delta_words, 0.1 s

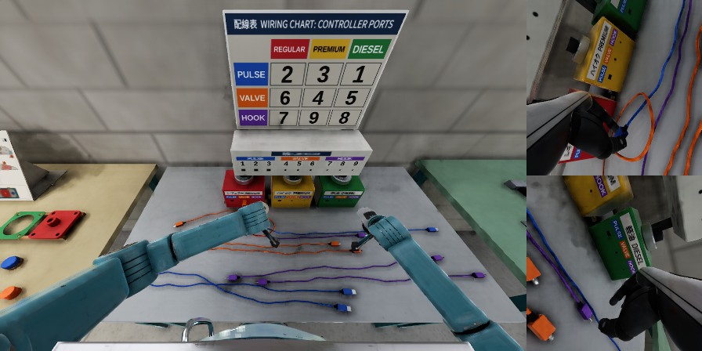R 382 598 310, 43 90 2, -2 -1 100, 16, tips 15 25 124, 15 68 125, 7 44 74. L -36 588 328, -34 94 4, -38 -10 -92, 1, tips 15 -36 124, 16 -59 125, 6 -44 66. Base. Head 0 46. Camera 661, 0 72 69, 100 0 0

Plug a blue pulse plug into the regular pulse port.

R right 0 open 1t500500500i500500500m500500500 L left 15 up 16 near 1 tipnear 2 cw 10 tipright 1 close 1t503476490i505525489m500500498 B500500500
